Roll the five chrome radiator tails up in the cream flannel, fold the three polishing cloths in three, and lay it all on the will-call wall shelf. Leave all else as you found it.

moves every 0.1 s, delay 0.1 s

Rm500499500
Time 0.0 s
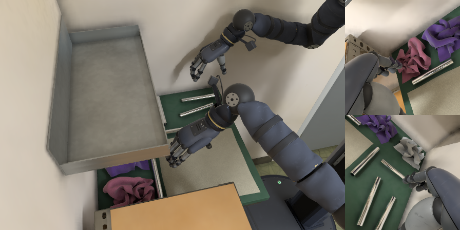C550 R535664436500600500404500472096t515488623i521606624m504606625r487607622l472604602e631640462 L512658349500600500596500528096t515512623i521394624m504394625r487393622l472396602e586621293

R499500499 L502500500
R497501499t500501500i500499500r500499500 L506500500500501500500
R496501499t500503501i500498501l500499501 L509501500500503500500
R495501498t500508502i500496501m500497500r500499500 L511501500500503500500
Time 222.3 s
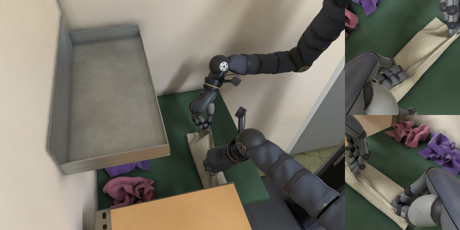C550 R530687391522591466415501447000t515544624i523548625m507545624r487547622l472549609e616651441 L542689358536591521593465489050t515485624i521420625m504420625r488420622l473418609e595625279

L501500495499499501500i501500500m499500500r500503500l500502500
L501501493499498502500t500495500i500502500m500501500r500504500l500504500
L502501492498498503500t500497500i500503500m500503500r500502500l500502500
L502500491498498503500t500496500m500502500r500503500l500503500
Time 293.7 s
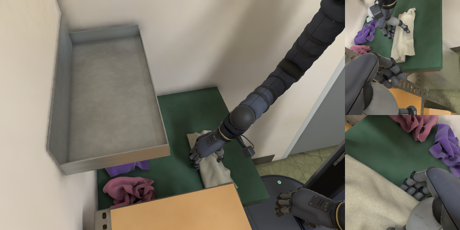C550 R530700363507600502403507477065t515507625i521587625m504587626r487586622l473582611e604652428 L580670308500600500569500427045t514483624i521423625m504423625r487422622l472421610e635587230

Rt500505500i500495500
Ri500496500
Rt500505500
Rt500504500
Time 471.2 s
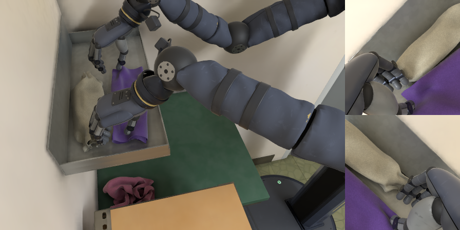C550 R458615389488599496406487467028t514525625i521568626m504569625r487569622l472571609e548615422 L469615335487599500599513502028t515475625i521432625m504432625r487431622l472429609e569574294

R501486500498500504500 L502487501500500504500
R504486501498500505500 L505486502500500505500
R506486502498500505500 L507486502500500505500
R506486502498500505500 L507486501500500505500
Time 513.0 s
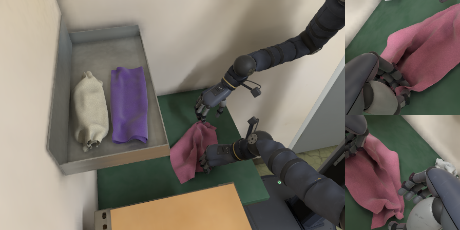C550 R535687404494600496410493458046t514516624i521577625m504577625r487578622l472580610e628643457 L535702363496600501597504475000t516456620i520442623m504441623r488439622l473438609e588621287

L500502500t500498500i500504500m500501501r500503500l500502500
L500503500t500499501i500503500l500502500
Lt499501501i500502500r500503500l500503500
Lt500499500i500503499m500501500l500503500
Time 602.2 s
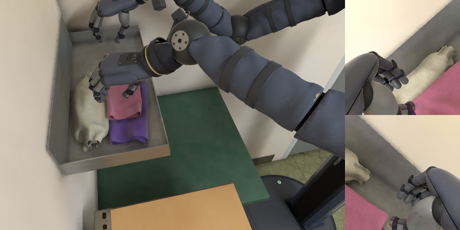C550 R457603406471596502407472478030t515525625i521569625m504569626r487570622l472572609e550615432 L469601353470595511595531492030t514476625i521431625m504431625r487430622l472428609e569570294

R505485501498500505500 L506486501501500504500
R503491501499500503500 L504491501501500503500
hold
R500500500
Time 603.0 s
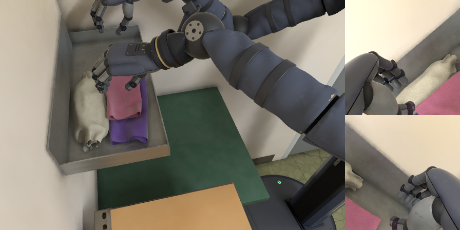C550 R459597407464593500409464478030t515525625i521569625m504569626r487570622l472572609e551617433 L471596353464592512592537493030t514476625i521431625m504431625r487430622l472428609e570569289

R512500500499500503500 L511500499499500502500
R514500500499500503500t500499500i500501500m500501500r500501500 L513500499499500502500
R517501500499500504500 L515501499500500502500
R519501500499500505500t500499500m500501500l500501500 L517501499500500502500t501501500m500499500r500499500l500499500
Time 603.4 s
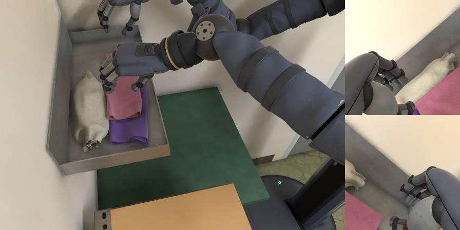C550 R463597407460592499411461479030t515524625i521570625m504569626r487570622l472572609e554620435 L475596353461592511592540492031t514476625i521430625m504431625r487430622l472428609e571570286

R522502500499500505500 L520501499500500503500e505501484
R525502501498500505500t500499500i500501500m500501500l500501500 L522501499500500504500i500499500m500499500r500499500l501498500e506500483
R528501501498500506500 L524501498499500504500t500501500m500499500
R529502500498500507500t500498500m500501500r500501500l500501500 L526501498499500504500t500501500i500499500m500499500r500499500l500499500
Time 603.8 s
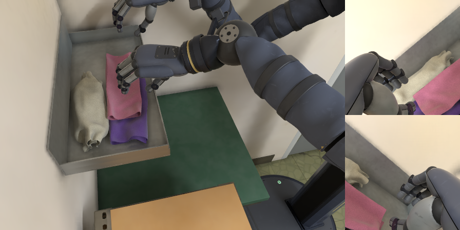C550 R472598407453588497414453480032t515523625i521570625m504571626r487571622l472573609e562627438 L484597352457589511589544493032t515477625i521430625m504430625r487429622l472427609e573571279

R530503500498500506500e524521503 L527501498500499504500
R530506500499500505500i500501500m500501500r500502500l500502500 L528503498500499504500t500502500i500499500m500499500r500499500l500499500
R527510500499500503500l500501500 L527505498499500503500t500501500m500499500r500499500
R525515499499499501500t500498500i500502500m500502500r500502500l500502500 L526507497499500502500t500501500i500499500m500499500r500499500l500499500e507502487
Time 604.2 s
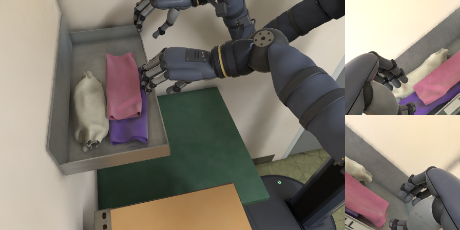C550 R485599407444583495419444481035t515522625i521571625m504572626r487572622l472574609e573636440 L495597351451586510586550493034t515477625i521429625m504429625r487428622l472426609e577574272

R522520499500499499500 L524512497499500501500t500501500
R520523499500500497500i500502500m500502500 L522515497498500499500i500499500m500499500r500499500l500499500
R518524499500500497500r500501500l500501500 L520517497t500501500
R516525499500499496500t500499500r500501500l500501500 L520519497498501498500t500501500i500499500m500498500r500499500l500498500
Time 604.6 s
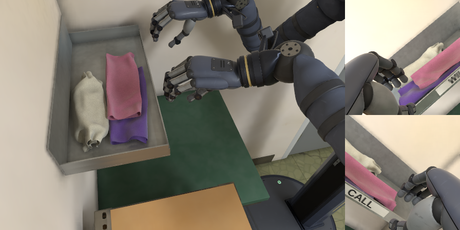C550 R497609407445583493419445481038t515520625i521574625m504574626r487574622l472576609e587644442 L507603350449586508585551492037t515479625i521427625m504428625r487427622l472425609e580577266

R513526499501499495500i500501500 L520520497498501498500t500501500i500499500m500499500r500499500l500499500
R509528499501500495500t500498500m500501500r500501500l500501500 L520519496498500498500t500502500i500499500m500499500r500498500l500499500
R505530499501500494500 L519520497498500498500i500499500e505508494
R503531499501500493500i500501500m500502500r500501500l500502500 L517521497499501497500i500499500m500499500l500499500e505506495
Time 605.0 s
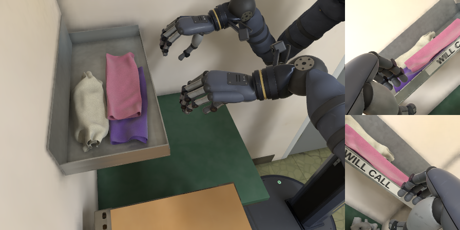C550 R502619406450586494416450480040t514519625i521575625m504574626r487575622l472577609e595647442 L515610348451587507586549490039t515480625i521426625m504426625r487426622l472424609e582581264

R502531499501500493500r500501500 L515522498499502496500i500499500
R501531499501500493500t501499500i500502500r500502500 L513524499499502495500t500501500i500499500m500499500r500499500l500498500
R501530499501500493500i500501500r500501500 L511525500499502494500i500499500m500499500
R500531499501500493500t500498500i500501500r500501500l500501500 L510525500499503494500t500502500i500499500m500498500r500499500
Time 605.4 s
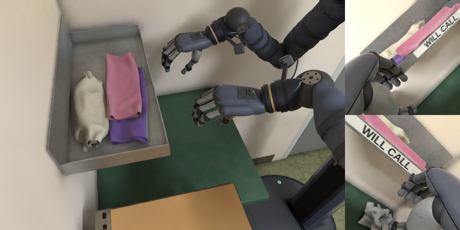C550 R503633406459591495411459480043t515518625i521576625m504576626r487576622l472579609e601648442 L522620347456590506589544488041t515481625i521425625m504425626r487425622l472423609e584585262

R498530500501500494500t500499500 L510526500499503494500i500499500m500499500e504507496
R496530500501500494500 L510525500499503494500i500499500m500499500r500499500l500499500e503506498
R493530500501500494500 L510526500499502494500i500499500e503509499
R491529500500500494500t500499500i500501500m500501500r500501500 L509526500499502495500t500501500i500499500m500499500r500499500l500499500e503509499
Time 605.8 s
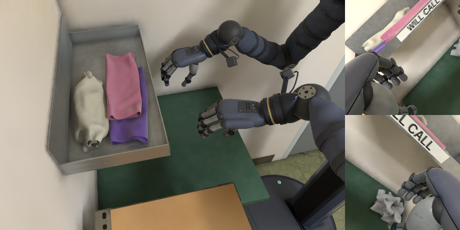C550 R502647406469595496407469479044t515517625i521577625m504576626r487577622l472579609e603649442 L527632347465593506592536483044t515482624i521424625m504424626r487424622l472422609e586588261

R490528500500501495500 L507525500499503495500e503507499
R490527500500501495500 L505524500499503494500e502506500
R491524500500501495500 L504523500499503494500e501506501
R492522500500501496500 L503521501499504495500i500499500r500499500l500499500e501505501
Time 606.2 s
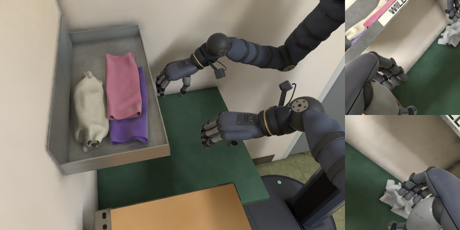C550 R498660406477597497405477480046t515516625i521577625m504577626r487578622l472579609e601649440 L531643347473596506594528479045t515483624i521423625m504423626r487423622l472421609e587592261

R492520500500500497500 L502519501499503496500e500504502
R493518500500500497500l500501500 L502517501499502496500
R495515500500501497500 L502514501499502497500
R496513500500501498500 L502512500499502498500
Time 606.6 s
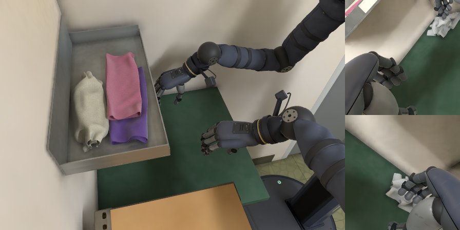C550 R495670406483599497403483480046t515516625i521577625m504577626r487578622l472580609e599648438 L532652348480598505594521474046t515483624i521423625m504423626r487422622l472420609e587594262

R496511500501500498500 L502510500499502498500
R497508500 L501507500500501498500
R498504500500500499500 L500504500
hold
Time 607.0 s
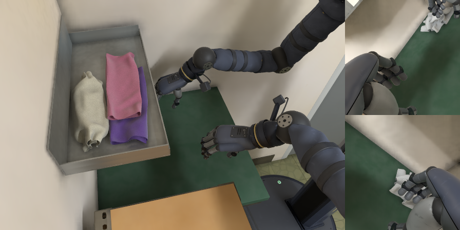C550 R493674406486599498403486481046t515516625i521577625m504577626r487578622l472580609e597648437 L533657348483598505594517472046t515483624i521423625m504423626r487422622l472420609e587595262

hold
hold
R498501500
R495503500t500501500i500499500l500499500
R492505500
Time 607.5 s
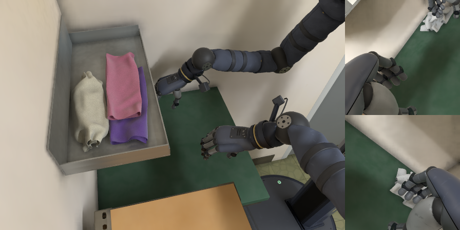C550 R493675406487599498403487481046t515516625i521577625m504577626r487578622l472580609e596648437 L533657348484599505594517472046t515483624i521423625m504423626r487422622l472420609e587596262

R490506500m500499500r500499500l500498500
R487507500t500501500i500499500
R485509500500500499500r500498500
R484509500t500502500i500499500m500499500
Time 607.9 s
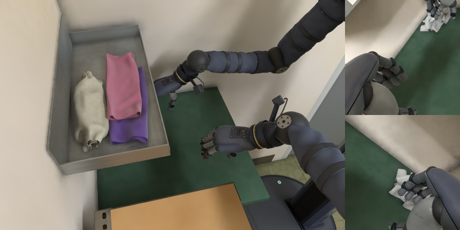C550 R488678406487599498403487481045t515517625i521576625m504577626r487577622l472578609e593647436 L533657348484599505594517472046t515483624i521423625m504423626r487422622l472420609e587596262

R484510501t500501500r500498500l501498500
R483510501500500499500t500505499i500497499m500498499
R483510500t500502500i500498500m500497500r500498500
R484510500t500504500i500498500m500498500l500499500
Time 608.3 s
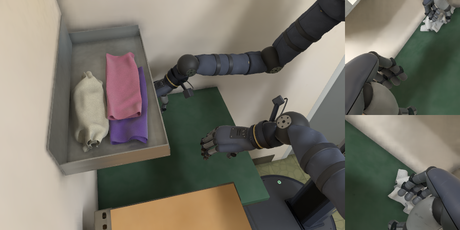C550 R481682406489599498403489481041t515519625i521575625m504575626r487575622l473577609e586645434 L533657348484599505594517472046t515483624i521423625m504423626r487422622l472420609e587596262

R484510500500500499500t500501500i500498500m500498500r500498500l500498500
R483509500t500504500
R484510500501500499500t499500500i500501500r500498500l500498500
R484511500501500498500t500504499i500499500m500499500
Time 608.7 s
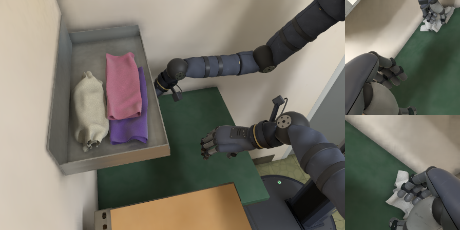C550 R474687406490599498402490481035t515522624i521572625m504573625r487573622l473575609e579642431 L533657348484599505594517472046t515483624i521423625m504423626r487422622l472420609e587596262

R484510499500500498500t499500500i500498500m500498500r500498500l500498500
R485510499500500498500t500503500i500499500m500499500l500499500
R487511500t501507499i500497500m500498500
R491511500501500499500t500499500i500499500m500499500
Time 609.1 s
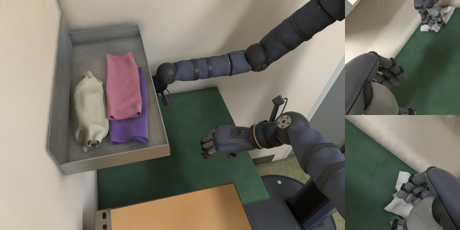C550 R467692406494600498402494480032t515524624i521571625m504571625r487571622l473573609e571638428 L533657348484599505594517472046t515483624i521423625m504423626r487422622l472420609e587596262

R495510500
R497508499
R499507499
hold
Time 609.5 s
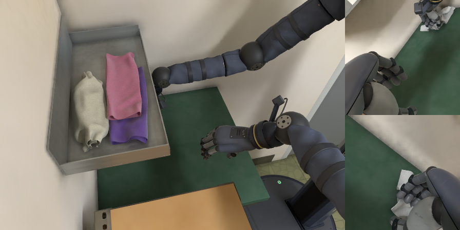C550 R464696406495600499402495480031t515524624i521570625m504570625r487571622l473573609e567635426 L533657348484599505594517472046t515483624i521423625m504423626r487422622l472420609e587596262

R500501500
hold
hold
R500501500
R499504501
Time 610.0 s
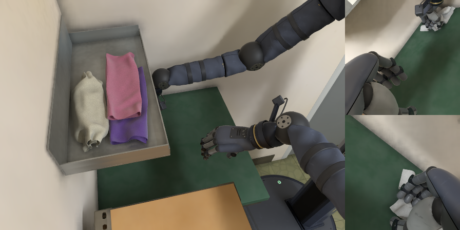C550 R464698406495600499402495480032t515524624i521570625m504570625r487571622l473573609e566635425 L533657348484599505594517472046t515483624i521423625m504423626r487422622l472420609e587596262

R498505501
R499504501
R499504501
R499505501
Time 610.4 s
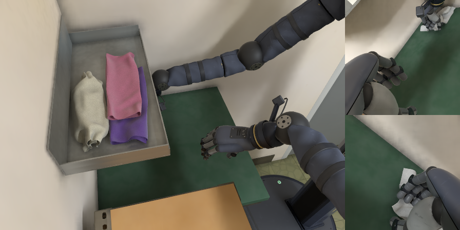C550 R463699406495600499402495480032t515524624i521570625m504570625r487571622l473573609e565634425 L533657348484599505594517472046t515483624i521423625m504423626r487422622l472420609e587596262

hold
hold
hold
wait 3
R500501501m500501500
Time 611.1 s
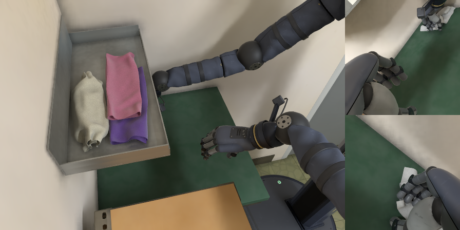C550 R463700406495600499402494480032t515524624i521570625m504570625r487571622l473573609e565634424 L533657348484599505594517472046t515483624i521423625m504423626r487422622l472420609e587596262

R500502501
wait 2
Rm500500501
R500502500
hold
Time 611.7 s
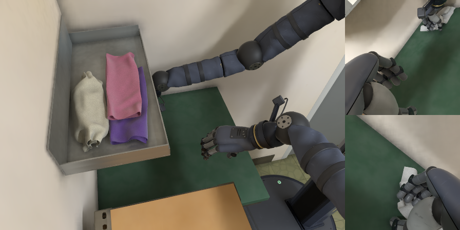C550 R463701407494600499402494480032t515524624i521570625m504571625r487571622l473573609e565633424 L533657348484599505594517472046t515483624i521423625m504423626r487422622l472420609e587596262

hold
hold
Rt501502500m500499500r500495500l500494500
R500501500t501508499i500497500m500497499
Rt500502500i500499500m500498500
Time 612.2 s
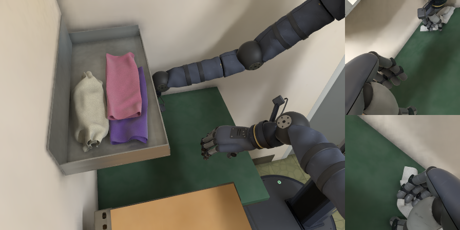C550 R463701407495600499402494480031t515524624i521570625m504570626r487568622l473570609e565633424 L533657348484599505594517472046t515483624i521423625m504423626r487422622l472420609e587596262

R501501500t501508498i500496499m500497499r500497500l500498500
R501501500t500498500i500501500m500500501r500499500
Rt500506499i500497500m500498500r500499500l500499500
Rt499498501i500500501m500497500r500502500l500501500
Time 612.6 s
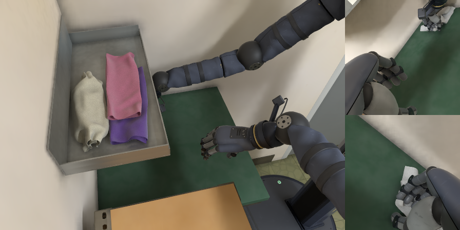C550 R463701406494600499402494480024t516529623i521568625m504569625r487565622l472567609e565634424 L533657348484599505594517472046t515483624i521423625m504423626r487422622l472420609e587596262

Rt500502500i500499500m500498499r500499500l500499500
Rt501510498i500495499m500495499r500497500l500497500
R501502500t500501500i500498500m500499500
Rt500505499i500496500m500498500
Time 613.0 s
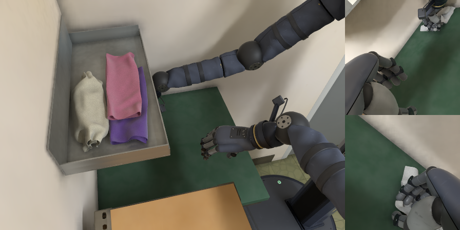C550 R463701406495600499402494480015t516535623i521564625m504565625r487563622l472565609e565633424 L533657348484599505594517472046t515483624i521423625m504423626r487422622l472420609e587596262

Rt499496501i500502500m500501500r500499500l500499500
Rt500505499i500497499m500498500r500499500l500499500
R501502500t500497502i500498501m500498501
Ri500498501m500496501
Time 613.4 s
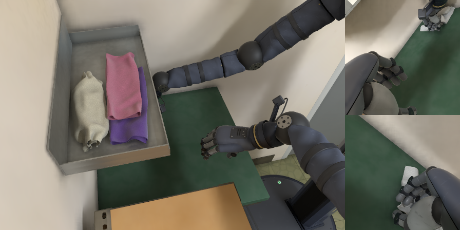C550 R463702406494600499402494480013t515536623i521563624m504565625r487561622l472563609e565634424 L533657348484599505594517472046t515483624i521423625m504423626r487422622l472420609e587596262

Rt500496501i500500501m500498500
Rt501510497i500495498m500496499r500497500l500497500
Rt499500500i500499500m500496500r500501500l500501500 L500500500
Rt500499500m500499500r500497500l500497500
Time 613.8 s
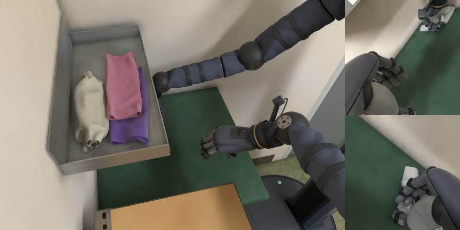C550 R463701406494600499402494480009t516537623i521560625m504564625r487560621l472562609e565634424 L533657348484599505594517472046t515483624i521423625m504423626r487422622l472420609e587596262

R502502501t500502500i500498500m500498500r500497500l500497500
Rt500499501i500498500m500496500r500499500l500499500
Rt500503499i500497499m500497499r500498500l500498500
Rt501509497i500494498m500495498r500497500l500497500
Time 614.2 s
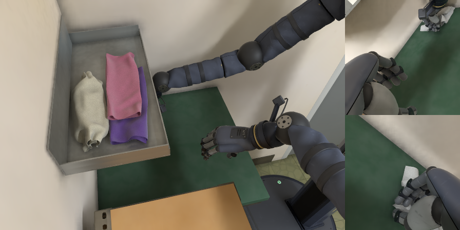C550 R463702406494600499402494480009t515536624i521559625m504562626r487558621l472560609e565634424 L533657348484599505594517472046t515483624i521423625m504423626r487422622l472420609e587596262

Rt500499500i500501500m500497499r500501500l500501500
R500502500m500501500r500499500l500498500
R501501500t500501500i500499500m500499500r500499500
Rt501513495i500493498m500497499
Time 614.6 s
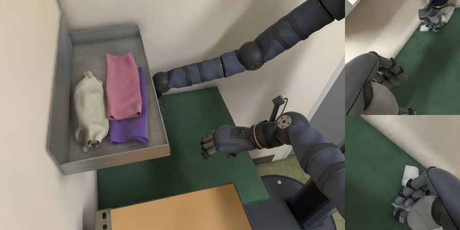C550 R463702407494600499402494480005t516539623i521558625m504560624r487557621l472559609e565634424 L533657348484599505594517472046t515483624i521423625m504423626r487422622l472420609e587596262

Rt502522490i499488495m500493498
Rt502518492r500499500
R500501500t502512495i500491497l501499500
Rt504517491i500486495m501495498r500499500
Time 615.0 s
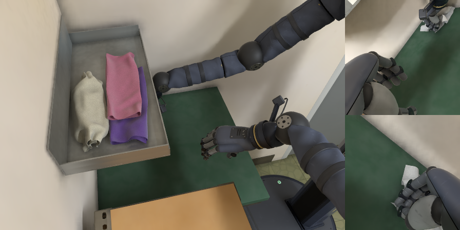C550 R463702407495600499402494480000t515548620i520556624m504557624r487555621l472557609e565634424 L533657348484599505594517472046t515483624i521423625m504423626r487422622l472420609e587596262

Rt504519490i499484494m501494498r500499500l500498500
R501502501t504520489i498484493m501493497r500498500
Ri499484493
Ri501483492l500499500
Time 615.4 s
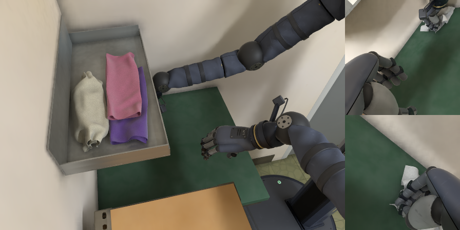C550 R463702407494600499402494480000t514550619i519556625m504557624r487553621l472555609e565634424 L533657348484598505594517472046t515483624i521423625m504423626r487422622l472420609e587596262

hold
Rm500492497
Ri496486494
Rr500499500l500499500
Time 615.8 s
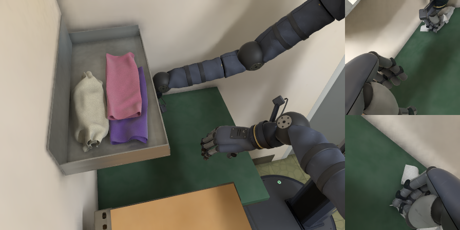C550 R463702407494600499402494480000t514553618i524552623m504556623r487552621l472554609e565634424 L533657348484599505594517472046t515483624i521423625m504423626r487422622l472420609e587596262

Rt505516491
R500500500t502491506i501498501m500498502r500495500l500495500
hold
Ri501496500m501497501
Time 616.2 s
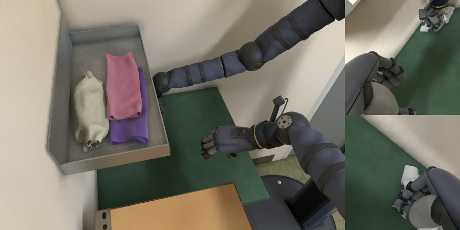C550 R463702406494600499402494480000t512551620i521554626m503555625r487549622l472552610e565634424 L533657348484599505594517472046t515483624i521423625m504423626r487422622l472420609e587596262

Rt502496503i500493499m501495500
Rt502497503m500494500
R500501501t502489502i500503499m500503499r500507500l500508500
R501498501t502488501m500505499l500509500
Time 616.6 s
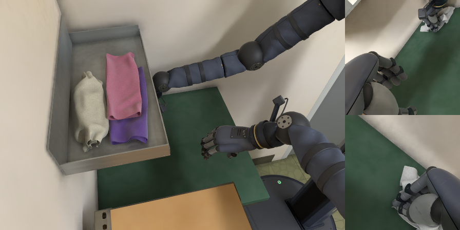C550 R463701406494600499402494480000t513549623i522554626m503553627r487548621l472551609e565634424 L533657348483598505594517472046t515483624i521423625m504423626r487422622l472420609e587596262

R501493501t502491501i499500499m501501498l500505500
R499489500t501490501i500504500m500505499r500508500l500506500
R499489500t500493500i499505500m500504500r500507500l500506500
R500493500t500493500i499507500m500506500r500507500l500507500
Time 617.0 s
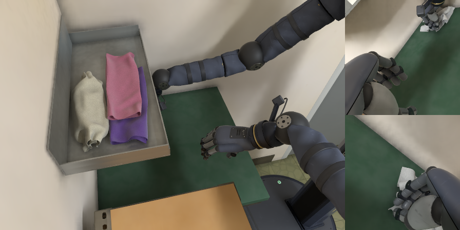C550 R463698407495600499402495480005t515537624i522557626m504558625r487557621l472559609e566635425 L533657348484599505594517472046t515483624i521423625m504423626r487422622l472420609e587596262

R500496500t500495500r500504500l500505500
R500497500t500495500i500505500m500504500r500505500l500505500
R500498501t500495500i500505500m500505500r500505500l501505500
R500498501t500495500i500505500m500505500r500505500l501505500
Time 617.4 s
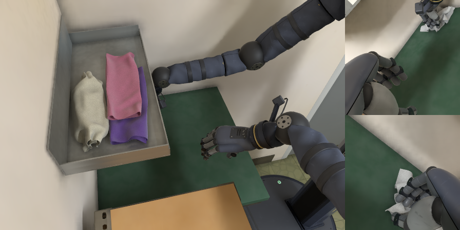C550 R463696407495600499402495480018t515531624i521564625m504563625r487564621l472566609e567635426 L533657348484599505594517472046t515483624i521423625m504423626r487422622l472420609e587596262

R500498501t500495500i500504500m500505500r500505500l500504500
R500498501t500495500i500504500m500504500r500505500l500504500
R500497501t500495500i500504500m500504500r500505500l500505500
Rt500495500i500504500m500504500r500504500l500505500
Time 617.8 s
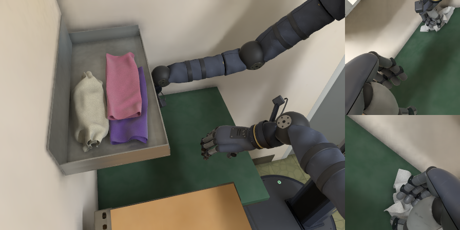C550 R463696407495600499402495480030t515525624i521569625m504569625r487570621l473571609e567635426 L533657348484599505594517472046t515483624i521423625m504423626r487422622l472420609e587596262

R500498501t500495500i500505500m500505500r500504500l500505500
R500498501t500496500i500504500m500504500r500504500l500504500
R500497501t500495500i500505500m500505500r500505500l500504500
Rt501496500i500504500m500504500r500504500l500504500
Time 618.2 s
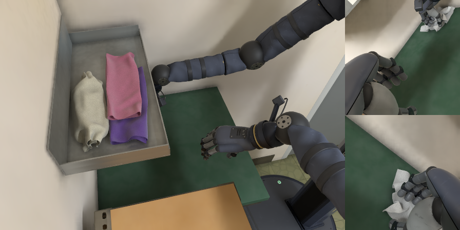C550 R463695408495600499402495480040t514519624i521575626m504575625r487575621l473577609e567635427 L533657348484599505594517472046t515483624i521423625m504423626r487422622l472420609e587596262

R500498501r500503500
hold
Rt500499500
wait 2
R498502501500500499500
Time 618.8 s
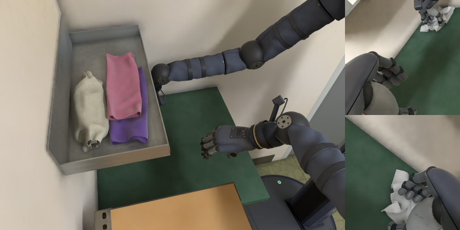C550 R463694408495600499402495480047t515516624i521578626m504578625r487579621l473581609e567635427 L533657348484599505594517472046t515483624i521423625m504423626r487422622l472420609e587596262

R495503502
R493504502500500499500
R494504501
R497504500500500499500
